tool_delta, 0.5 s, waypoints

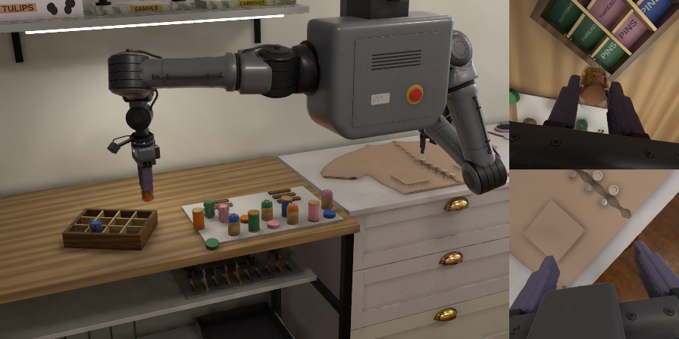R 604 663 1952, 15 88 45, 95 0 -30, 94. L -335 657 1678, 0 100 0, -39 0 92, 35. Camera 812, -1 35 94, 100 2 0

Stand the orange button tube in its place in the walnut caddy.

R500500500500500500500 L705515509500501500496
